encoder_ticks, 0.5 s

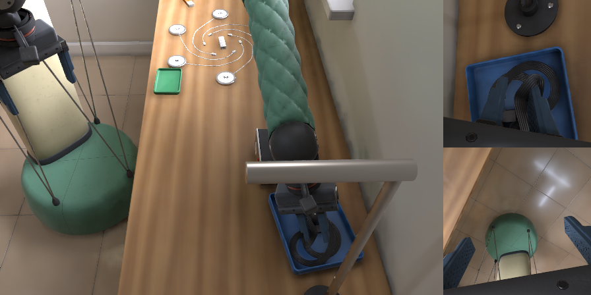R joints 81 55 -82 130 86 -94 75, 593 -195 285, 0 0 -100, 0 -100 0, 110. L joints 79 14 -102 52 70 -46 -10, 1097 39 59, 49 -9 -87, -76 -53 -38, 24. Torso joints 788. Camera 1228 -377 792, -45 47 -76, 73 69 0
2970,2669,1116,3523,3026,980,2896,110,2943,2202,891,2638,2847,1522,1939,24,788

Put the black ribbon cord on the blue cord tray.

2971,2669,1117,3523,3028,979,2896,110,3015,2296,873,2847,2810,1460,2054,60,786
